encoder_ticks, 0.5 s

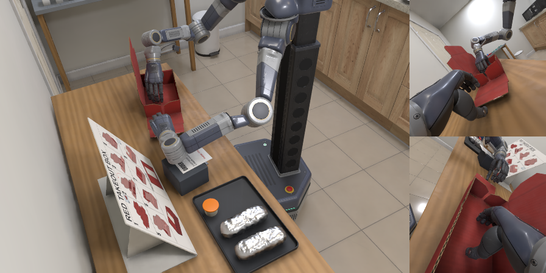R joints 25 45 -57 79 64 -78 -47, 501 -33 17, 1 0 -100, 19 98 0, 72, tips 16 3 124, 21 91 125, 5 90 125, -13 92 122, -27 94 107. L joints 50 54 -62 42 121 -94 -102, 519 241 41, 6 -61 -79, -8 79 -61, 52, tips 15 -14 125, 21 -80 125, 4 -81 125, -12 -81 121, -27 -83 109. Torso joints 587. Base. Camera 558 1266 916, -13 -73 -67, -97 24 -6
2337,2556,1403,2944,2777,1164,1516,72,16,3,124,21,91,125,5,90,125,-13,92,122,-27,94,107,2620,2667,1338,2531,3422,975,890,52,15,-14,125,21,-80,125,4,-81,125,-12,-81,121,-27,-83,109,587,0,0,2048

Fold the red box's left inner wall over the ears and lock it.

2337,2548,1399,2930,2773,1172,1504,74,15,2,124,20,91,125,5,91,126,-13,93,122,-28,94,108,2617,2653,1338,2549,3415,992,897,52,15,-13,125,21,-80,125,3,-80,125,-12,-81,121,-27,-83,109,586,0,0,2048
